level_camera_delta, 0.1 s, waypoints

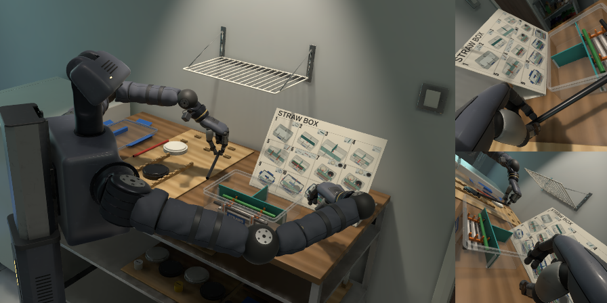R 314 789 1307, -16 87 47, -29 -50 82, 26, tips 15 26 124, 24 67 125, 6 67 125, -10 40 66, -22 39 59. L 14 791 1665, 10 99 1, -98 10 17, 0, tips 15 -37 124, 16 -56 126, 7 -44 65, -10 -41 58, -22 -41 52. Base. Camera 1705, 3 43 90, 100 -6 0

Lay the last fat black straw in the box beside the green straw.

R501500500499500500501t500500500i501501500m500500500r500500500l500500500 L510500440501465503500t501492498i501509497m500501500r500500500l500500500 B500500500
